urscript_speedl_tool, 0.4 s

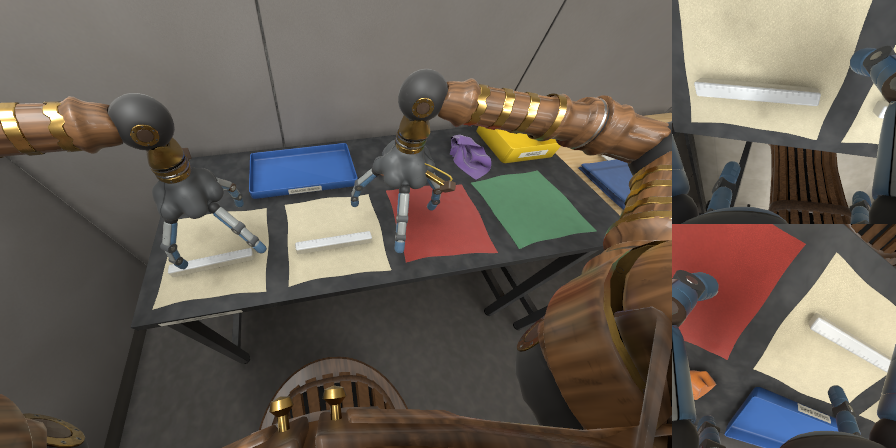R 150 517 440, 0 100 0, -100 0 6, 177, tips 0 -98 179, 146 0 157, 0 99 179, -146 0 158. L -297 515 354, 0 100 -2, 43 2 90, 177, tips 0 99 179, 146 0 157, 0 -98 179, -146 0 157. Base. Head -10 54. Camera 654, 0 81 58, 100 0 0

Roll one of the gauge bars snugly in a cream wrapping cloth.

speedl(in_tool([0.031, -0.004, 0.011, 0.00, 0.00, -0.10]), a=5) # right
rq_move(53) # right
set_thumb([0.000, 0.018, 0.000]) # right
set_index([0.000, 0.000, 0.000]) # right
set_middle([0.000, -0.034, 0.000]) # right
set_ring([0.000, 0.000, 0.000]) # right
speedl(in_tool([-0.046, 0.006, 0.011, -0.01, 0.01, 0.18]), a=5) # left
rq_move(56) # left
set_thumb([0.000, -0.019, 0.001]) # left
set_index([0.000, 0.000, 0.000]) # left
set_middle([0.000, 0.036, 0.000]) # left
set_ring([0.000, 0.000, 0.000]) # left
set_base([0.000, 0.000, 0.000])
set_head([0.00, 0.00])
